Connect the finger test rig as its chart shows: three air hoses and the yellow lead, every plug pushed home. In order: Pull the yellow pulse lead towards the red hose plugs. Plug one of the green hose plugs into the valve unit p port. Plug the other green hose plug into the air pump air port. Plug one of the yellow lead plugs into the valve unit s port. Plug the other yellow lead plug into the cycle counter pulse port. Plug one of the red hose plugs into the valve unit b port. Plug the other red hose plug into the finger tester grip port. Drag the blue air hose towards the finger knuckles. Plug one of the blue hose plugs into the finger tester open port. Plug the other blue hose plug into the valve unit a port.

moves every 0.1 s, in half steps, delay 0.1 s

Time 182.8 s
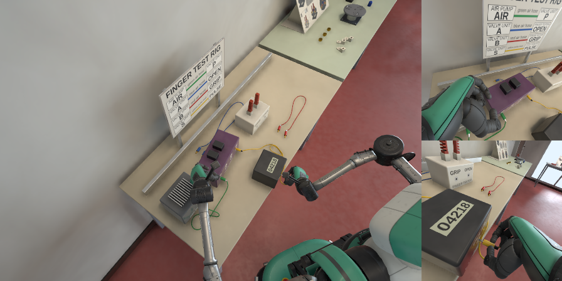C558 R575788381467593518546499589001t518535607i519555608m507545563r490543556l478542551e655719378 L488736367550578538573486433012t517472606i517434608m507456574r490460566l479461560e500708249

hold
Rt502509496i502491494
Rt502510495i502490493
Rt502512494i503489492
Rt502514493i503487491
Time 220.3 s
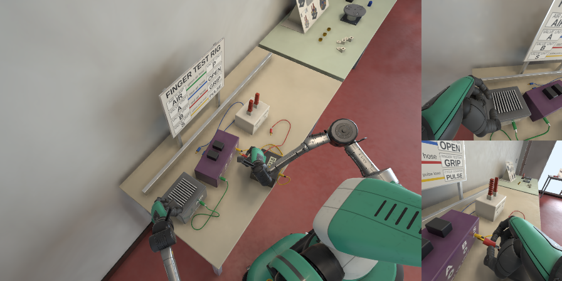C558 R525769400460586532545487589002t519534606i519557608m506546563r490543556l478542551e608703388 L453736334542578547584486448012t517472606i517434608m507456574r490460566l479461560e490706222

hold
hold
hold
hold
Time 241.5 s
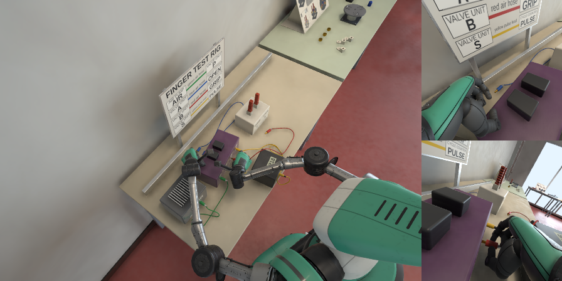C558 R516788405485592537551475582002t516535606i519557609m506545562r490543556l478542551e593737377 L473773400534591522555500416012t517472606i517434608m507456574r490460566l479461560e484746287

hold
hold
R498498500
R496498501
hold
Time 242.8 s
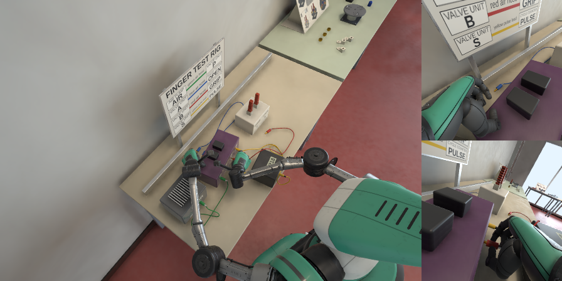C558 R515788406485592537551475582002t515535605i518557609m506545563r490543556l478542551e592737377 L473775400534591522555500416011t517472605i517434608m507456574r490460566l479461560e484747287

Rt504513494i503486491
Rt503514493i503485491
Ri503484491 Lt500501501
R496500501500500500500
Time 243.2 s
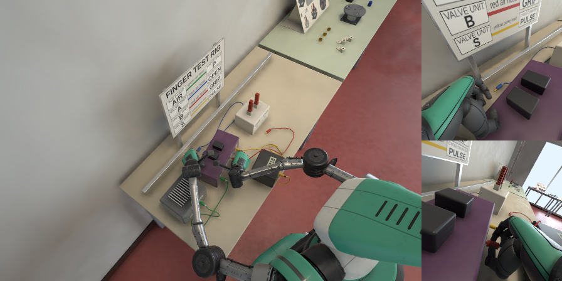C558 R514788406485592537551475582001t516535606i519557609m506545563r490543556l478542551e592737376 L473775400534591522555500416011t518471606i517434608m507456574r490460566l479461560e484747287

Rt504521488i504478485r500500501 L500508500
Rt505524485i505476481 L500514500t500501502
R492500500t505524484 L500518500
R488500503 L500524500
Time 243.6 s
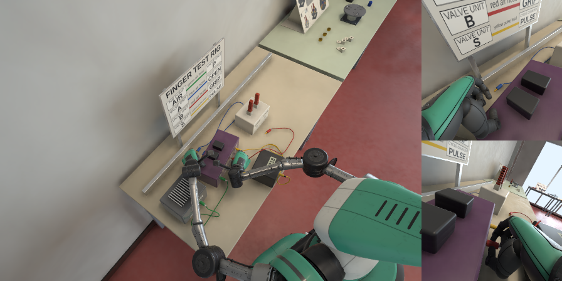C558 R514788407484592537551475582001t516535606i518557609m506545563r490543556l478542551e592737376 L473775400534591523555500416011t518471605i517434608m507456574r490460566l479461560e484747287

R484500503495498503500r500500499 L500524502
R481500506483498508500 Lt499502503
R479500507476498511500
R477498509474498514500 L499524504t498503504
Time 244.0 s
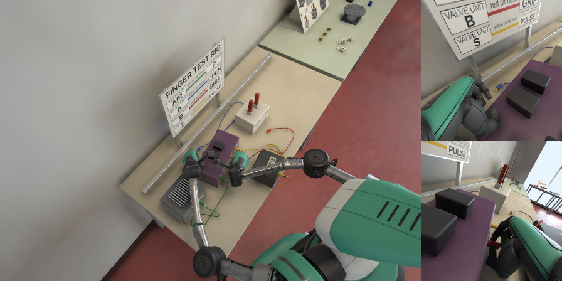C558 R513789407482593531552483584000t514536605i518557609m506545563r490543556l478542551e593737377 L473775400534591523555500416010t518470605i517434608m507456574r490460566l479461560e484747287

R477498509472498514500
R479498509472498514500e510492510
R479496509472498514500e510492510 Lt498504504
R479496509472496514500e511494512
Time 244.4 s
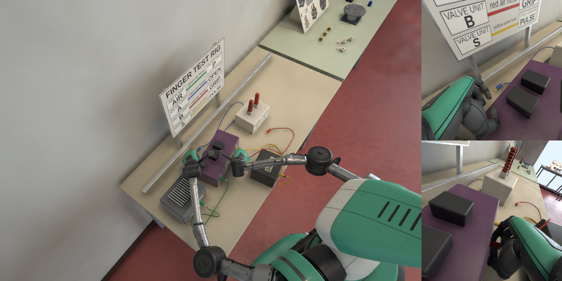C558 R512789407474595515553501585000t512537605i518557609m506545563r490543556l478542551e596738379 L473775400534591523555500416010t518470605i517434608m507456574r490460566l479461560e485747287

R481496506472496512500 Lt498504504
R481496506474496512500 Lt498505505
R480496504480498511500 L498526500
hold
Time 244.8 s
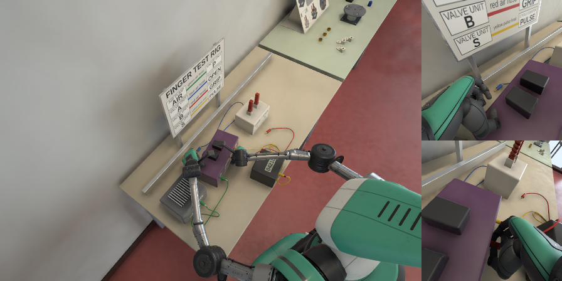C558 R512788407464593496552523582000t512537605i518558609m506545563r490543556l478542551e600738383 L473775400534591523555500416010t518471606i517434608m507456574r490460566l479461560e484747287

hold
R482496502 Lt498506504
R481494498 L498530500
R483494496 L498532500
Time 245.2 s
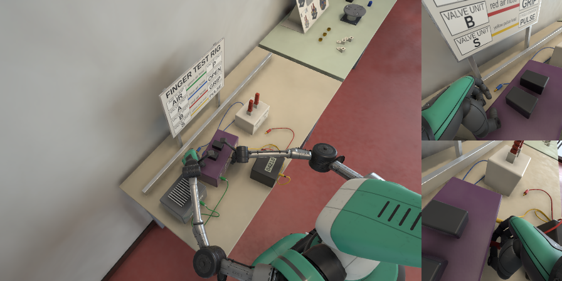C558 R511788407463593494552526582000t512537605i518558609m506545563r490543556l478542551e601738383 L473775400534591523555500416010t518470606i517434608m507456574r490460566l479461560e484747287

R483496496503496497500 L498534500t497506504
R483496496509496494500 L498536500t497506504
R481498496517496492500
R481498496522498489500 Lt496506504
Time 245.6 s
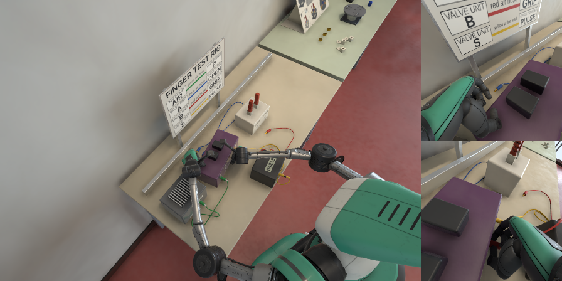C558 R511789406465594498552521583000t513537604i518558609m506545563r490543556l478542551e599738382 L473775400534591523555501416011t519471605i517434608m507456574r490460566l479461560e484747287

R481498496524498489500
R481496496524498489500
R483496496524498489500 L500534500t495506504
R483496496524498487500
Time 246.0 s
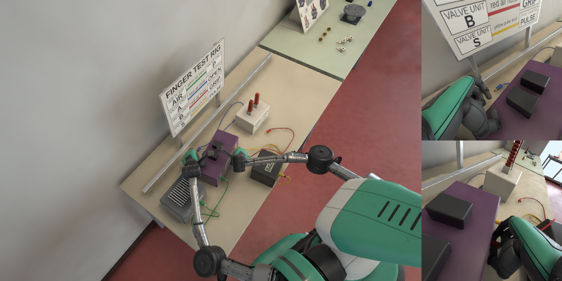C558 R512789407472595513553503585000t513538604i518559609m506545563r490543556l478542551e595738379 L473775400534591523555500416012t519472605i517434608m507456574r490460566l479461560e485747287

R483496496524498487500
R483496496524498489500 Lt495505504
R483498496526498488500
R483500496524498489500
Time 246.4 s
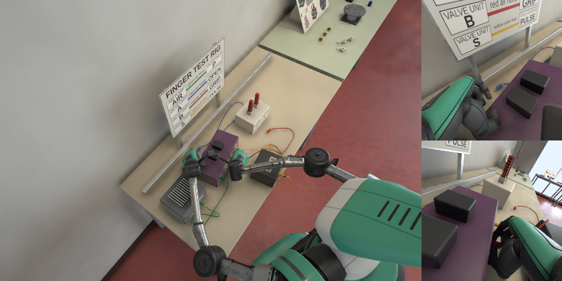C558 R512789407480594529553485584000t513538604i518559610m506545563r490543556l478542551e591737375 L473775401534591523555500416012t518472604i517434608m507456574r490460566l479461560e485747287

R483500496514498491500 Lt495505503
hold
hold
Lt495504503
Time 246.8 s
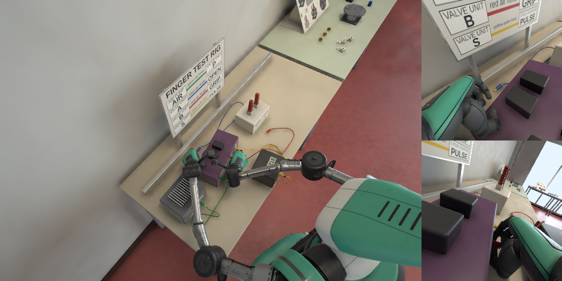C558 R512789407484592537552476582000t513538604i518559610m506545563r490543556l478542551e589738373 L474775401534591523555500416012t518472604i517434608m507456574r490460566l479461560e485747287

hold
R488498501 L496534499t495504503
R491498504 L496536499
R487498507496498501500 Lt495504503
R481498508491498504500 L496538499
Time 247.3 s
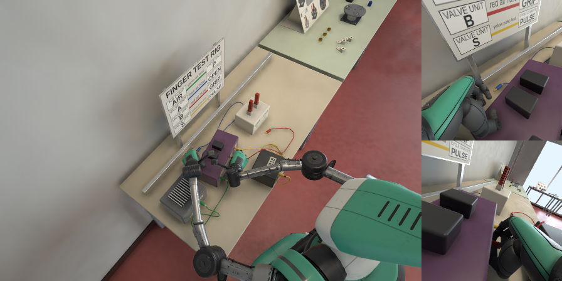C558 R512789408484592537551476583000t513538604i518559610m506545563r490543556l478542551e590738374 L474775401534591523555501416012t518472603i517434608m507456574r490460566l479461560e485747287

R481498508483500508500e504488507 Lt495505503
R483498508478500511500e509488514
R483498508476498511500 Lt494506503
R485496507476498511500
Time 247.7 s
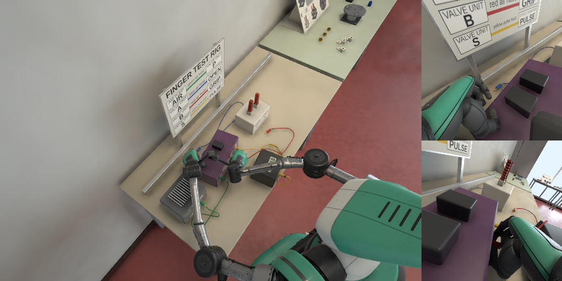C558 R512789407478594525553489584000t512538604i518559609m506545563r490543556l478542551e593737377 L474776400534591523555500416011t518472602i517434608m507456574r490460566l479461560e485747287

R485496507476498511500 Lt494507503
R486494509476498511500
R486494509476498511500 Lt494507503
R486494509476498511500 Lt494507503
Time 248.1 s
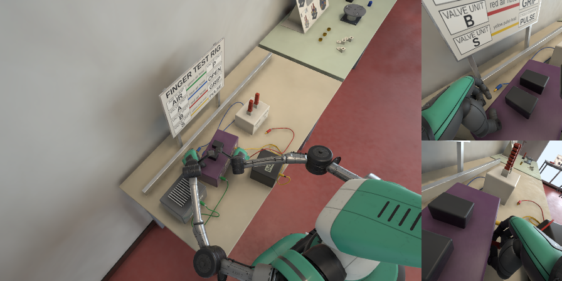C558 R511789407471595510553508585000t512537605i518558609m506545563r490543556l478542551e597737380 L474775401534591523555501416012t518472603i517434608m507456574r490460566l479461560e485747287

R485496507476498511500
R485496507476498511500
hold
R485496507495498503500
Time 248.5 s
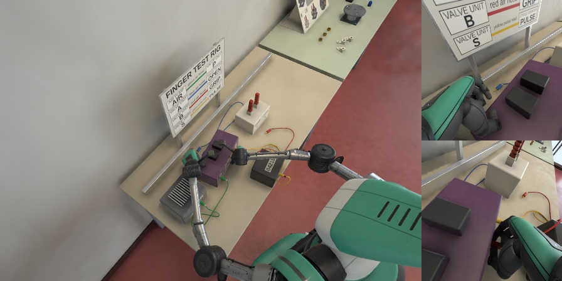C558 R511788407463593494551525582000t512537605i518559609m506545563r490543556l478542551e600739382 L473775401534591523555501416012t518472603i517434608m507456574r490460566l479461560e485747287

hold
hold
hold
R497498503t508520488i506476483m500499501r500500501
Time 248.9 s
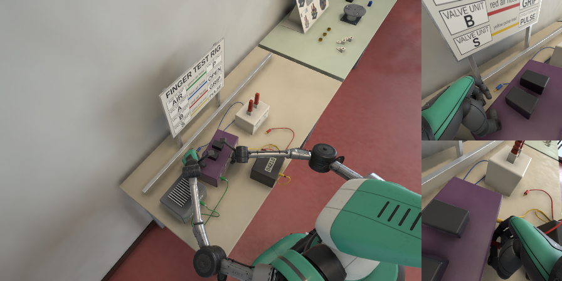C558 R511788407463593494551526582000t512538605i518559609m506545563r490543556l478542551e600739383 L473775401534591523555500416012t518472603i517434608m507456574r490460566l479461560e485747287

R506500499t507509495i503487491m500499504r500498503l501498502
R506500499500500500500t504496500i500502497m500500507r500499505l501498505
Rt503491502i499507498m500498508r500498506l501498508
R500500500t502491503i499508499m500500505l500499507 Lt493506502
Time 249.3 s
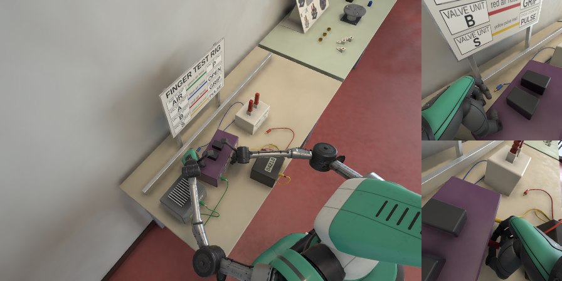C558 R512788406462592494551526582004t517533605i518561607m506544569r490541561l479539555e602739384 L473775401534591523555500417014t519474604i517434608m507456574r490460566l479461560e484747287

R500500500t501493502i499507500r500500502l500500505
R509498496t501498500i500502500m500500502r500500502l500500504
R519494492t500501499m500500503r500500502
R515496495t500501499
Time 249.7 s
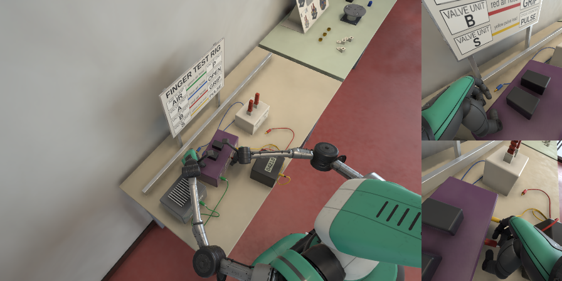C558 R514787405462592494551526582013t518527607i517567607m506544572r490541564l479539561e603740384 L473775401534591523555500416013t519473604i517434608m507456574r490460566l479461560e485747287

Ri500499500m500500501r500500502l500500499
hold
R497502503r500499502l500500498
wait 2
R495504505r499500500
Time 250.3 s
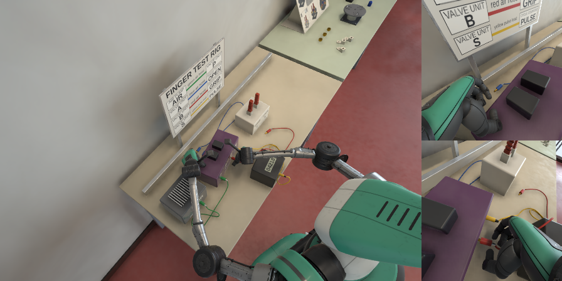C558 R516787404462592494551526582012t518528606i518566607m506544574r490540567l479539560e605740386 L473775401534591523555500416013t518473604i517434608m507456574r490460566l479461560e485747287

R493506506r500500499
hold
R497504503
hold
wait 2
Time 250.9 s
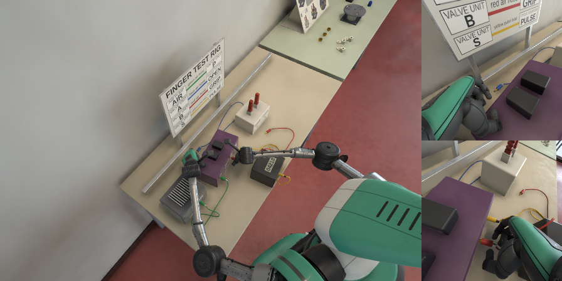C558 R515787405462592494551526582012t518528606i518566607m506544574r490540566l479539560e605740385 L473775401534591523555500416013t518473604i517434608m507456574r490460566l479461560e485747287

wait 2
R497508505500494498500
R496512509500486498500e507494505
R496514511500482498500
R496512509500484498500r500501500
R497510505 Lt494506502
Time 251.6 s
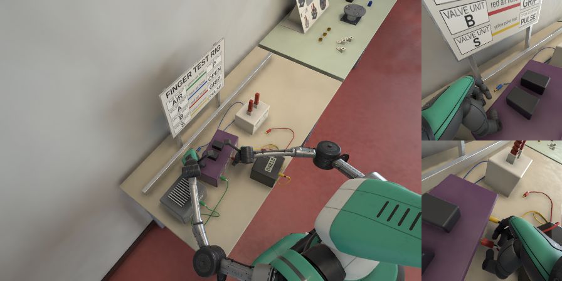C558 R515789406464593491543526586012t518528606i518566607m506544574r490540566l479539560e607739386 L473775401534591523555500417013t518473604i517434608m507456574r490460566l479461560e485747287

R497506505
hold
Rr499500500
hold
Rt500505500i501496500
hold
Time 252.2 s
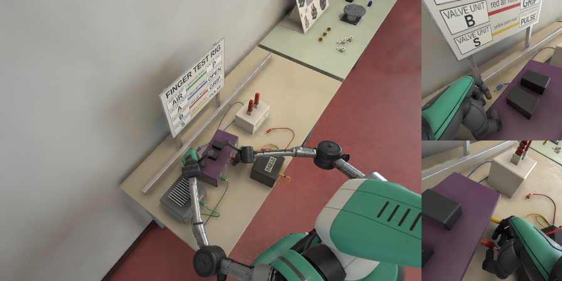C558 R515789406465593490542525587011t518528606i517565607m506544574r490540566l478539560e607739386 L473775401534591523555500417013t519473604i517434608m507456574r490460566l479461560e485747287

Ri500495500
Rt500498500i500495501r501500500
hold
Ri501495500
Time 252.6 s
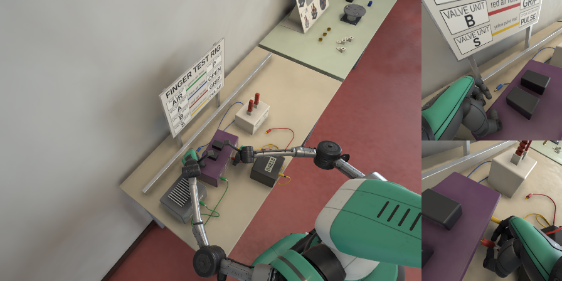C558 R515789406465593490542525587006t517530607i518560608m506544574r490540566l478539560e607739386 L473775401534591523555500416013t519473604i517434608m507456574r490460566l479461560e485747287

Ri501494500
hold
Rt500505498i500496497
Rt501516493i502488491m500500498r500500498l500501498
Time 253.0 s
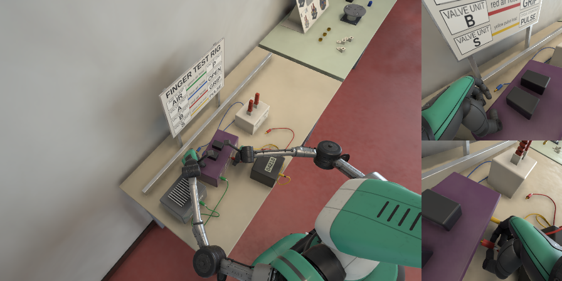C558 R515789406465593490542525587005t517529607i519555609m506544574r491540566l478539560e607740386 L473775401534591523555500416013t519473604i517434608m507456574r490460566l479461560e485747287

R496504501500498500500t503524488i505480485m500500497r500500497l501500497
Rt503525486i505478483m500500497l501501497
Rt503524486i504477483m500500497r500500497l501501497
Rt503524485m500500497r499500497
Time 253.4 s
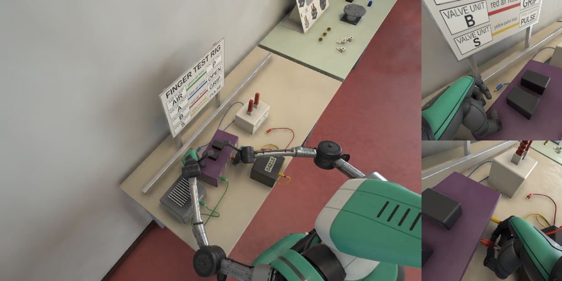C558 R515789406464593490541525588001t518533606i519555608m506544571r491540563l479539557e607740386 L473775401534591523555500416013t519473604i517434608m507456574r490460566l479461560e485747287

Rm500500497l500500498
Ri505476482m500500497r500500497l500500498
R497502505
Rt503524484m500500497r500501497l500501498
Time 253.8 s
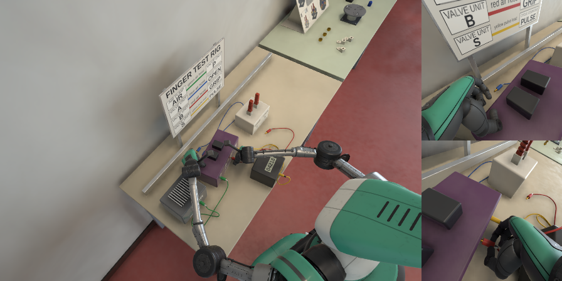C558 R515789406464593490541525588000t517534606i519555608m506544567r490540560l479540554e607740386 L473775401534591523555500417013t519473604i517434608m507456574r490460566l479461560e485747287

R495504505
R493504506i506475481m500500497r500501498l500501498
R489504505
R485504505 Lt494507502
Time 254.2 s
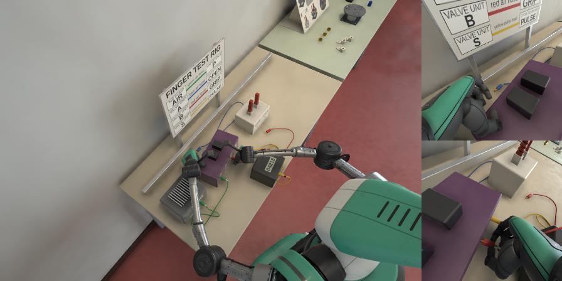C558 R515789406465593490541525588000t517534606i519556609m506544564r490541557l478541552e606740386 L473775401534591523555500417013t519473604i517434608m507456574r490460566l479461560e485747287

R483502506507500496500m500501499r499501499
R479502507518500490500
R475502508526500486500 Lt495507502
R473502508528498488500 Lt496508502
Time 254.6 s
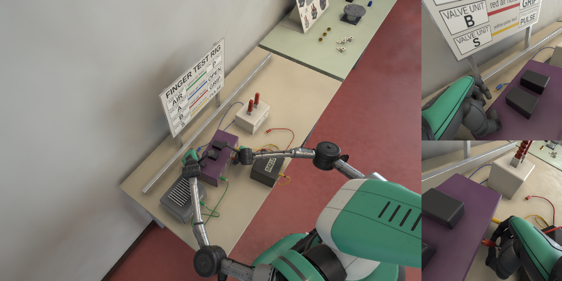C558 R515789406469595498543516589000t514535605i518556609m506545563r490542556l478541551e602738384 L473775401534591523555500416012t518472604i517434608m507456574r490460566l479461560e485747287

R475504508526498488500
R475504508526498488500 Lt497508503
R477504509528498486500 Lt497508501
R477502509528498486500t509521488i507473478r500501499 Lt498508501
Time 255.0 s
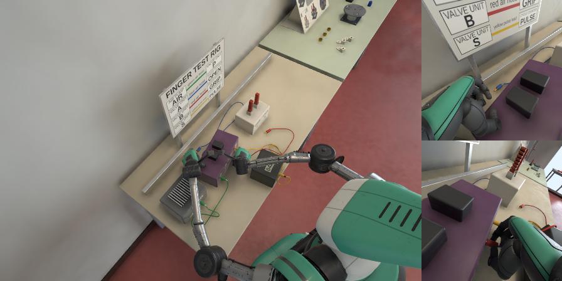C558 R514790407477596516543496590000t512537603i518557611m506545563r490542556l478541551e597738380 L473775400534591523555501416012t518472603i517434608m507456574r490460566l479461560e485747287

R479502507526498486500
R481500506526498488500 Lt497508503
R483500506519498492500 Lt498508503
hold
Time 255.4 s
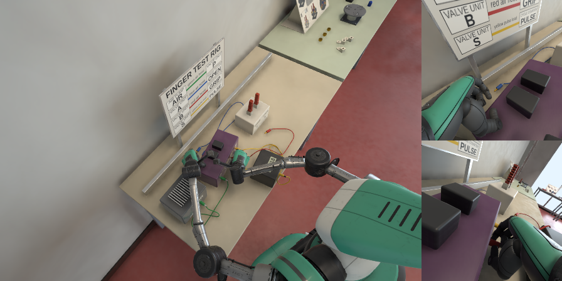C558 R513790408485593533542475587000t512538602i518557611m506545563r490543556l478541551e592738376 L473775400534591523555500416012t519472603i517434608m507456574r490460566l479461560e485747287

Lt498508502
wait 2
R482500504 L502538502t498508502
R484500501
R484502501494498501500e496490501 L502540502
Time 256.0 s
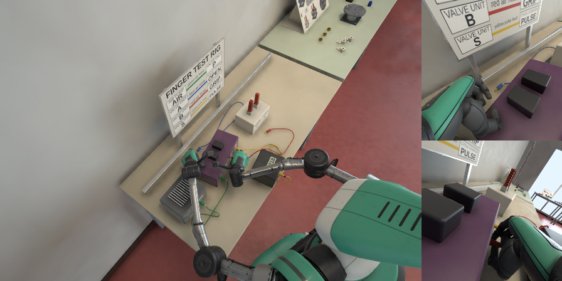C558 R513790408486593535542474587000t512538602i518557611m506545563r490543556l478541551e592738376 L473776400534591523555501416012t520473603i517434608m507456574r490460566l479461560e485747287

R484502501487498505500 L502542502
R484500503481496508500
R484500503477496509500 Lt498507502
R484498503475498509500t507519491i507473477
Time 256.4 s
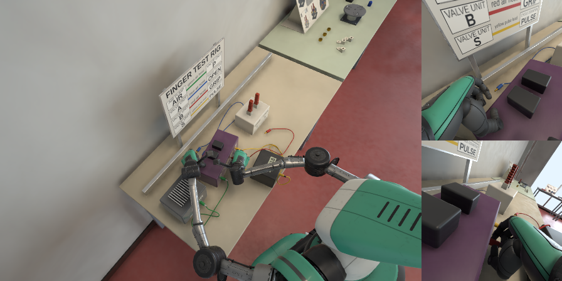C558 R513790407482595526543484589000t514539601i518556611m506545563r490543556l478541551e595737379 L473776400534591523555500416013t521473603i517434608m507456574r490460566l479461560e485747287

R485494505476498511500 Lt498507502
R487492507476498511500
R487492507476498511500i507475476
R488492509476498511500
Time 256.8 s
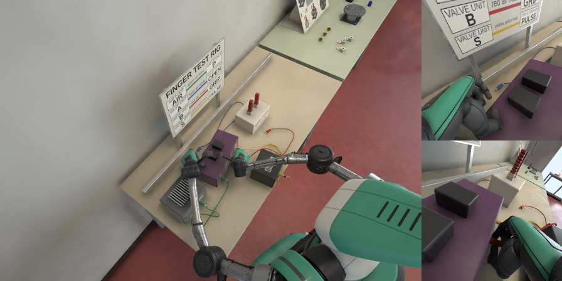C558 R512791406475596510543502590000t514540601i518554611m506546562r490543556l478541551e598738381 L473776400534591523555500416013t521473603i517434608m507456574r490460566l479461560e485747287

R488492509476498513500
R488492509474498514500
R488494509476498511500
R488494511485498507500
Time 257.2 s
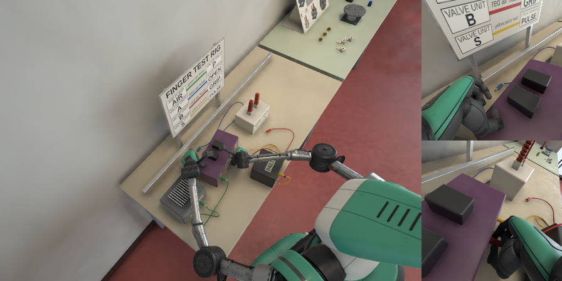C558 R512790406467594494542521588000t514540601i518554611m506545562r490543556l478541551e602740384 L473776400534591523555500416013t521473603i517434608m507456574r490460566l479461560e485747287

hold
Rt507519490i507475476
hold
hold
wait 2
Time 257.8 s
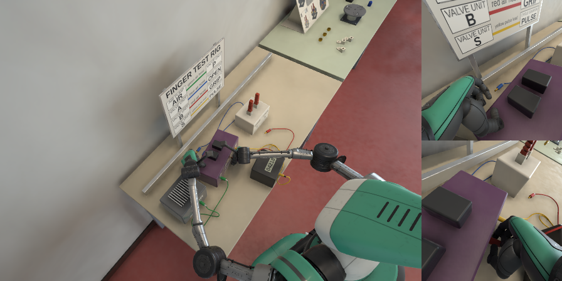C558 R512790406466593490542525587000t515539602i518554611m506545562r490543556l478541551e603740384 L473776400534591523555500416013t521473603i517434608m507456574r490460566l479461560e485747287

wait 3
R495498505t506518491i507476477
R502502500500500500500t505509497i504487487m500499505r500499503l500500501
R502502500t503496503i501503494m500499508r500499504l501498506
Rt501489506i499513497m500498511r500498508l501498508
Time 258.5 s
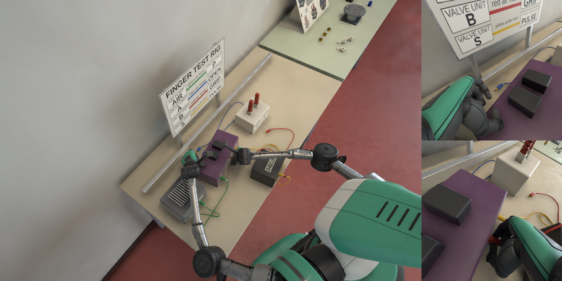C558 R512791405465593490542525587000t517541601i519553611m507545562r490542557l478541552e603740384 L472776400535591523555500416013t522473603i517434608m507456574r490460566l479461560e485747287

Rt501487506i499513496m500499511r500499505 L506540501t496506502
R499500504t500489504i499509497m500500509l500499505
R507500496t500496500i499506498m500501506r500500502l500500503e510494508
R519496494i500503499m499501506r500500502l500500503
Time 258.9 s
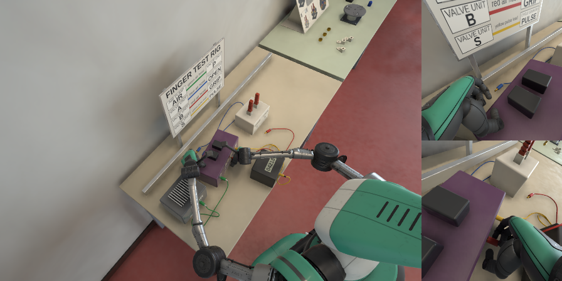C558 R513790405465593490542525587014t518527608i517568607m507544574r490541564l479539560e604740385 L472776400535591523555500416013t521473603i517434608m507456574r490460566l479461560e485747287

R515496495i500499501r500500502
Ri500497501m499500500r500500502l500500499
Rm500500498 Lt496507502
Rr500499501
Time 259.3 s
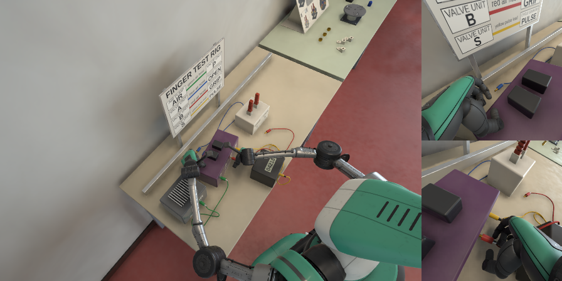C558 R516789403465593490542525587013t518528606i517567607m506544576r490540566l478539560e607740386 L472776400535591523555500416013t521473603i517434608m507456574r490460566l479461560e485747287

Ri500498500m501500498
hold
Rm500500499
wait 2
Rr500501500
hold
R496502509
R495502513
R496502517498498500500
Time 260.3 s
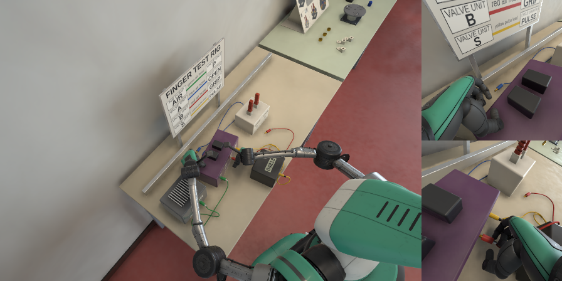C558 R516789404465593490542525587012t518528606i517566607m506544574r490540566l478539560e606739386 L473776400535591523555500416013t521473603i517434608m507456574r490460566l479461560e485747287

R495502515
R497502513
hold
hold
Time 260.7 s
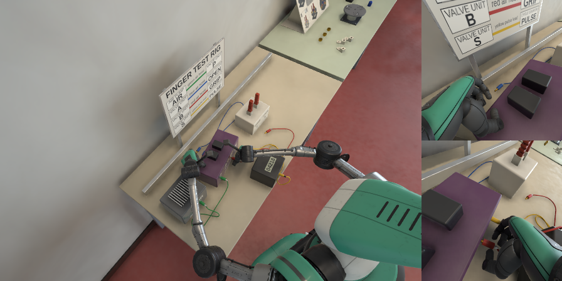C558 R515789406465593489541526588012t518528606i517566607m506544574r490540566l478539560e607739386 L473776400535591523555500416013t521473603i517434608m507456574r490460566l479461560e485747287

hold
Rt500503500i500498500
Rt500505500i501495500
hold
Ri501495500 Lt497507502
Rt500497500i500495500
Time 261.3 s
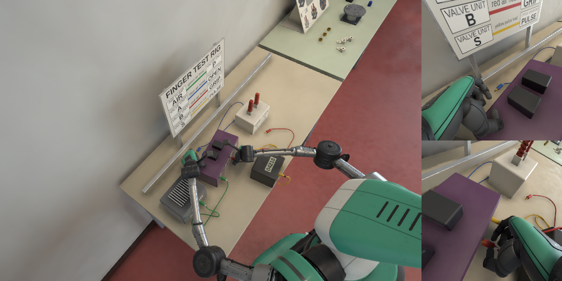C558 R515789406465593489541526588005t518532607i518561608m506544574r490540566l478539560e607739386 L473776400535591523555500416013t521473603i517434608m507456574r490460566l479461560e485747287

Ri500495500
Ri500495500
Ri501495500
Rt500503499i500498499r500500499
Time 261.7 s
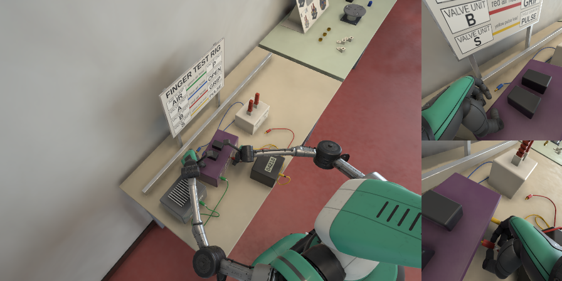C558 R515789406465593489541526588006t518529607i519556608m506544574r490540566l478539560e607739386 L473776400535591523555500416013t521473603i517434608m507456574r490460566l479461560e485747287

Rt501512495i502491494m500500498r500500497l501501498
Rt502521490i504484488m500500497l501500497
Rt503525486i505479484m500500497r500500497l501500497
Rt503525485i505478483m500500497r500500497l501500497
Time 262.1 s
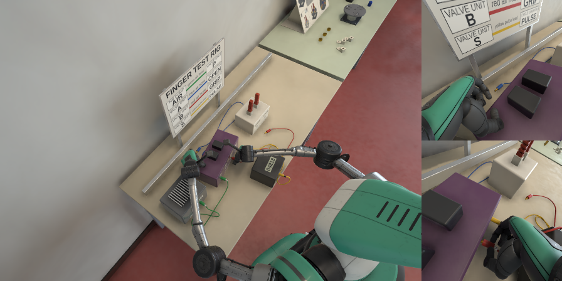C558 R515788406465593489541526588002t518533606i519556608m506544572r490540563l479539557e607739386 L473776400535591523555500416013t521473603i517434608m507456574r490460566l479461560e485747287

Ri506477482m500500497r500500497
Rt503525483i506476481m500500497r500500497l501500498
Rm500500497r500500497l500500498
hold
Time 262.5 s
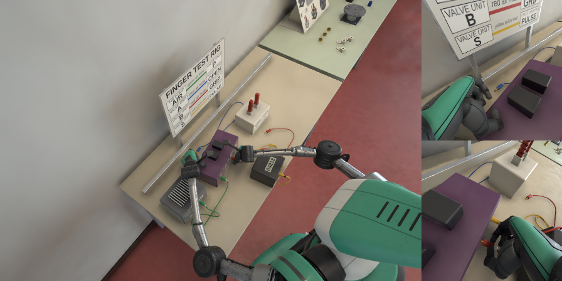C558 R515788406465593489541526588001t518533607i518556609m506544568r490540560l479539555e607739386 L473776400535591523555500416013t521473603i517434608m507456574r490460566l479461560e485747287

Rt503525482i506475480m500500497r500501497l500500498
hold
Rt503525482m500500497l500501498
R497504505
